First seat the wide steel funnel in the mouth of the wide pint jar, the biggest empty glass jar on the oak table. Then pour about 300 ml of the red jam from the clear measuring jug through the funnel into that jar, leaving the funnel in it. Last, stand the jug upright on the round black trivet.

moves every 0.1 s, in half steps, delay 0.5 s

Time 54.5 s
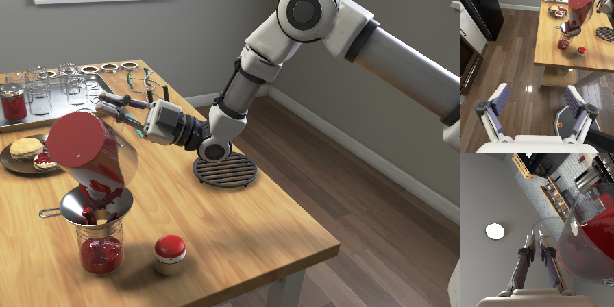C531 R450586435408463486483568429009e538537432 L466584297457564564583500555096e542502226

R504496501
hold
hold
hold
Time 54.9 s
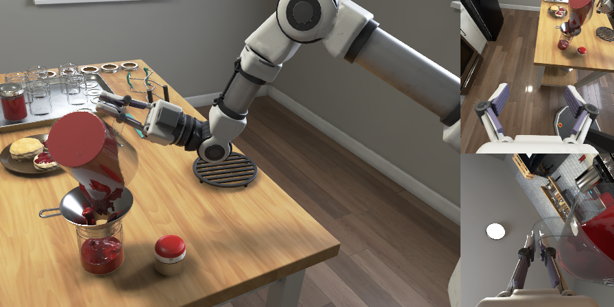C531 R450587435408462487482568429009e537538432 L466584297457564564583500555096e542502226

hold
hold
hold
hold
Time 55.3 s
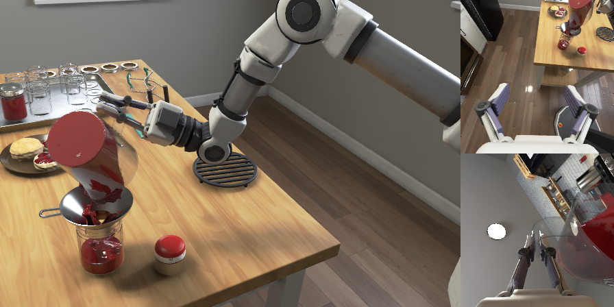C531 R450587435408462488482568429009e537538432 L466584297457564564583500555096e542502226

hold
R503496502494500501500
hold
hold
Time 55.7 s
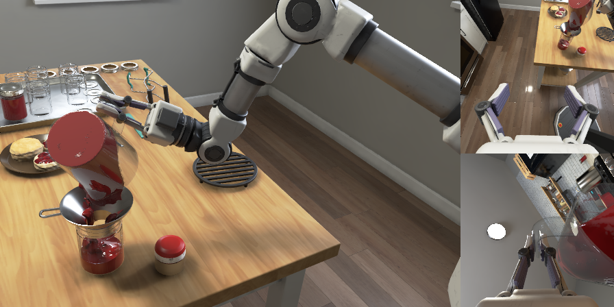C531 R450587435408462488482568429009e537538432 L466584297457564564583500555096e542502226

hold
R504498501
R504498501496500502500
hold
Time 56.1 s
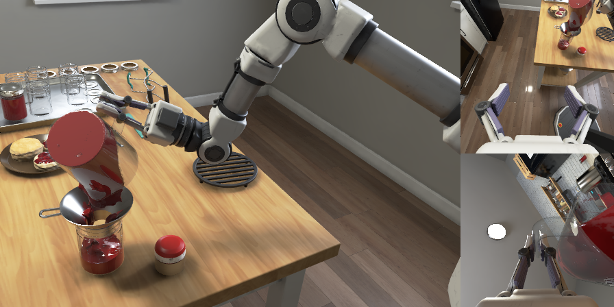C531 R450587435408462488482567428009e537538432 L466584297457564564583500555096e542502226

R503496502
hold
R503496502494500501500
hold
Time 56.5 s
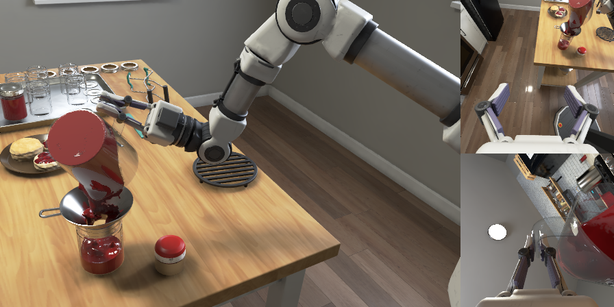C531 R450587435408462488482567428009e537538432 L466584297457564564583500555096e542502226

R504498501
hold
R503498502496500502500
hold
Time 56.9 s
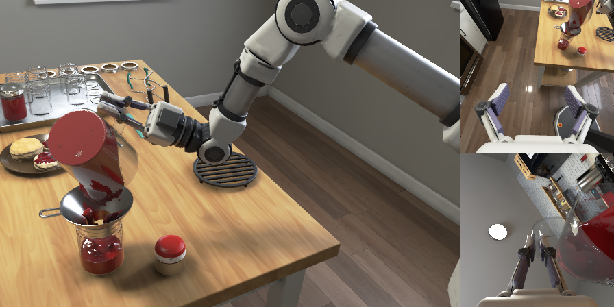C531 R450587436408461488481566427009e537539432 L466584297457564564583500555096e542502226

hold
hold
R504496501496500502500
hold
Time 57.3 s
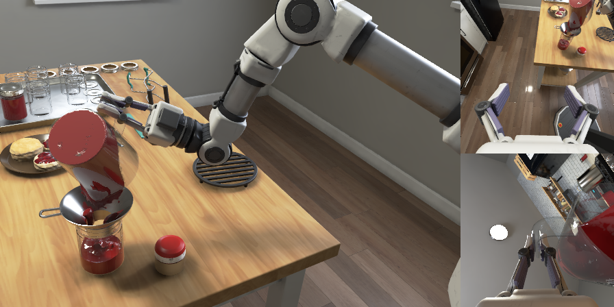C531 R451587436408461489481565427009e537539432 L466584297457564564583500555096e542502226

R503498502
hold
R503498502
R504498501494500501500
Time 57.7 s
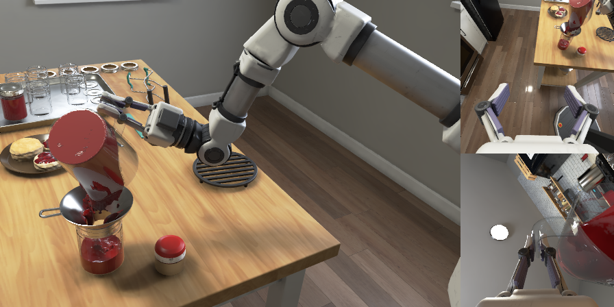C531 R450587436409461489481565426009e537539432 L466584297457564564583500555096e542502226

hold
R504496501
hold
R503496502
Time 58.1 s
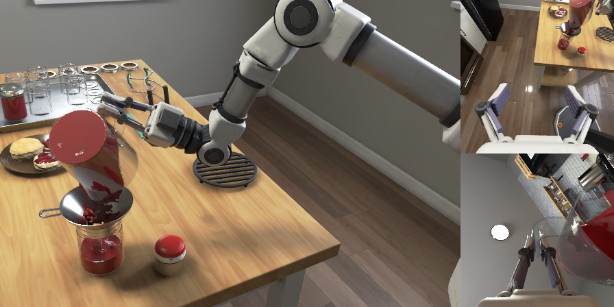C531 R451588437409460489481564426009e537540433 L466584297457564564583500555096e542502226

R503498502496502502500
hold
hold
hold
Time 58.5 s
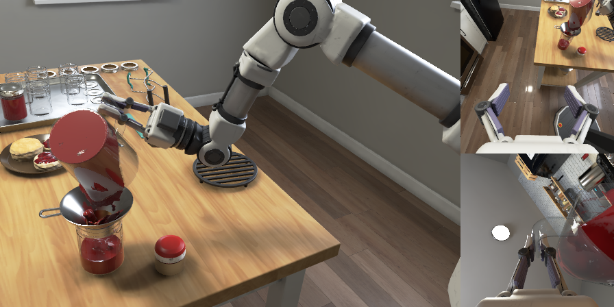C531 R451588437409460489481564425009e537540433 L466584297457564564583500555096e542502226

hold
hold
hold
hold
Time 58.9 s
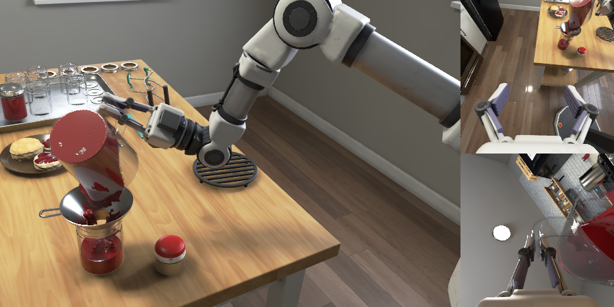C531 R451588437409460491480563425009e536540432 L466584297457564564583500555096e542502226

hold
hold
hold
hold
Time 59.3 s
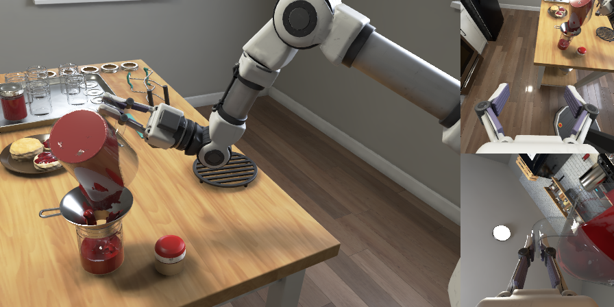C531 R451588437409460490480563425009e536540432 L466584297457564564583500555096e542502226

hold
R503496502494500501500
hold
hold
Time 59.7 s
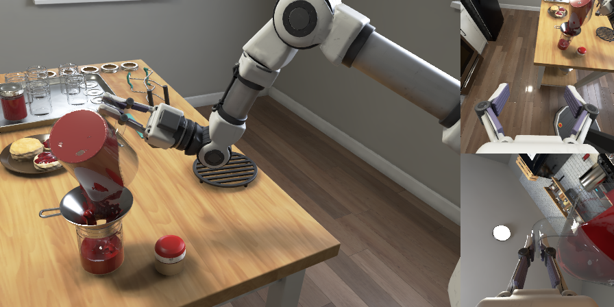C531 R451588437409460490480563425009e536540432 L466584297457564564583500555096e542502226

R504498501
hold
R504498501496500502500
hold
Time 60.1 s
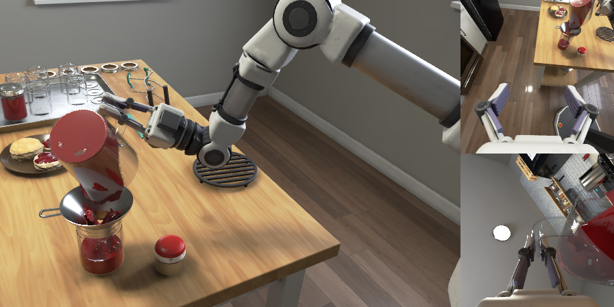C531 R451588437409460491480562424009e536540432 L466584297457564564583500555096e542502226

R502496501
hold
R504496501496500502500
hold
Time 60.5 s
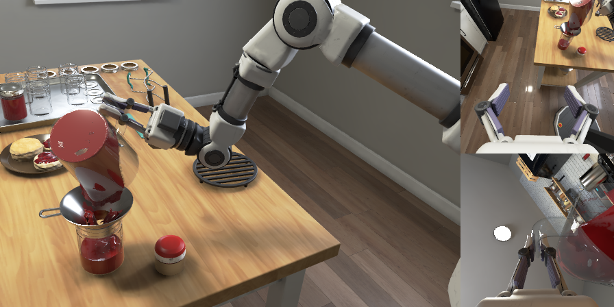C531 R451589437409460491480562424009e536540432 L466584297457564564583500555096e542502226

R504496501
R503496502
hold
R503498502494500501500
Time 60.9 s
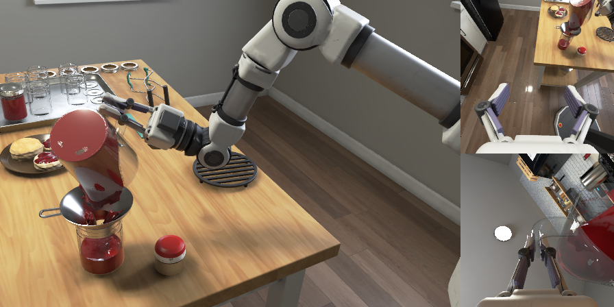C531 R451589438409459491480561424009e536541432 L466584297457564564583500555096e542502226

hold
hold
hold
hold
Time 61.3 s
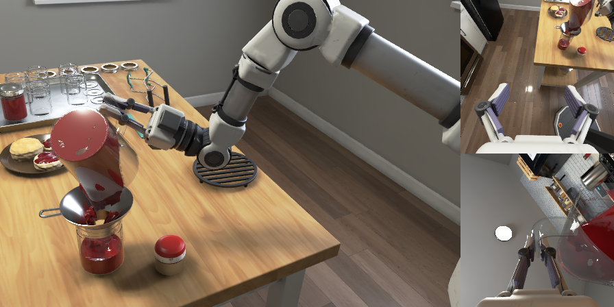C531 R451589438409459491480561424009e536541433 L466584297457564564583500555096e542502226

R504498501496500502500
R503498502
hold
hold
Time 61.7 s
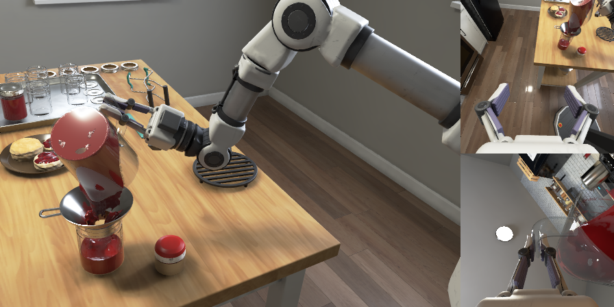C531 R451589438409459492480560423009e536541433 L466584297457564564583500555096e542502226

R504498501
R504498501494500501500
hold
hold
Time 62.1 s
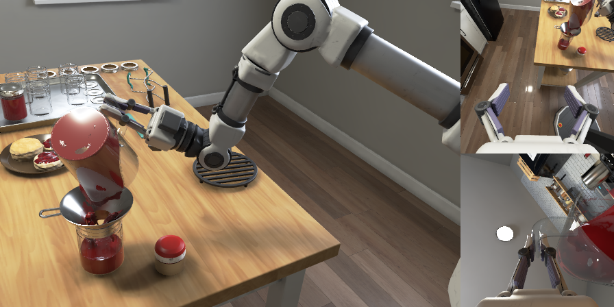C531 R451589438409458492479560422009e536542433 L466584297457564564583500555096e542502226

hold
R503498502
hold
R503496502496502502500
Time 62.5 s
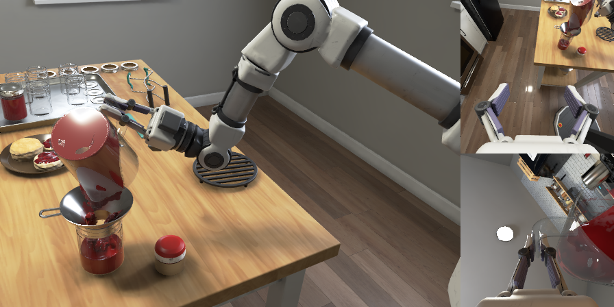C531 R451589438409458493480559422009e536542433 L466584297457564564583500555096e542502226

R504496501
hold
hold
R503496502496500502500
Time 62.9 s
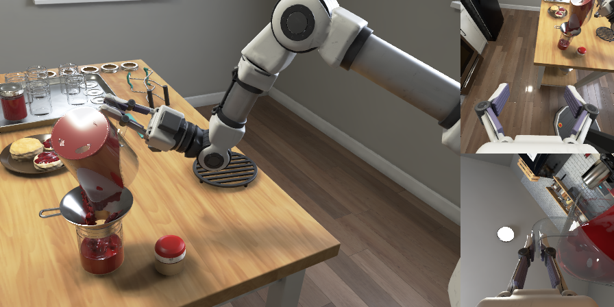C531 R451590439409459493480559422009e536542433 L466584297457564564583500555096e542502226

R503498502
hold
hold
hold
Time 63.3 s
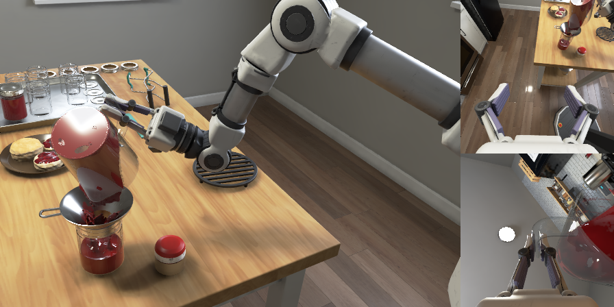C531 R451590439409458494479558422009e536542432 L466584297457564564583500555096e542502226

hold
hold
hold
hold
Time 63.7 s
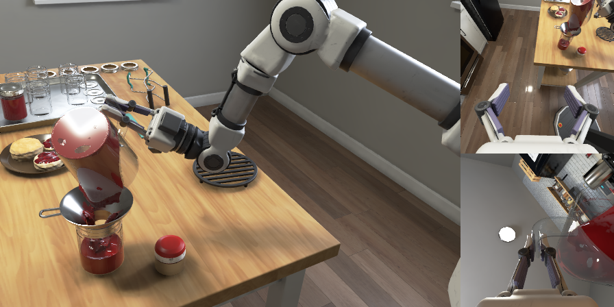C531 R451590439410458494478558421009e536543433 L466584297457564564583500555096e542502226

hold
R503496502494500501500
hold
hold
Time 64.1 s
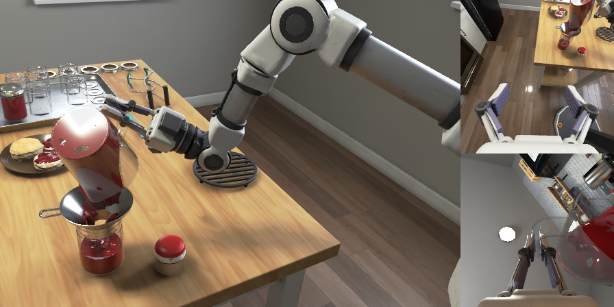C531 R451590439410458494478558421009e536543432 L466584297457564564583500555096e542502226

R504498501
hold
hold
R503496502496500502500
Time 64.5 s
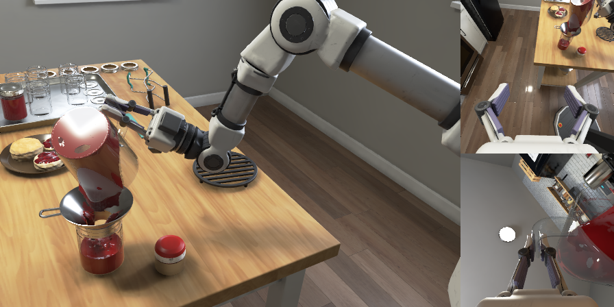C531 R451590439410458494478557421009e536543432 L466584297457564564583500555096e542502226

hold
hold
R503498500
R504498501496500502500
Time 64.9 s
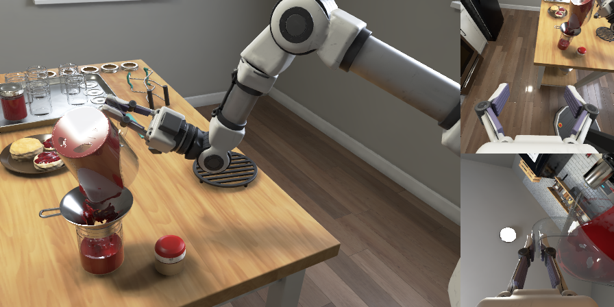C531 R451590439410458494478557421009e535543433 L466584297457564564583500555096e542502226

hold
hold
hold
R503498502
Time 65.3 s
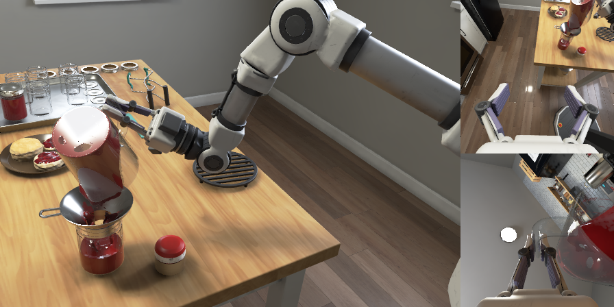C531 R451590440410457495478556420009e535543433 L466584297457564564583500555096e542502226

R503498502494500501500
hold
hold
hold
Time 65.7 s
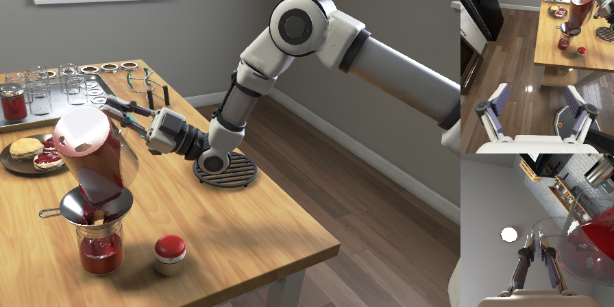C531 R452591440410457495478556420009e535543433 L466584297457564564583500555096e542502226

hold
R503498502
R503498502496500502500
hold
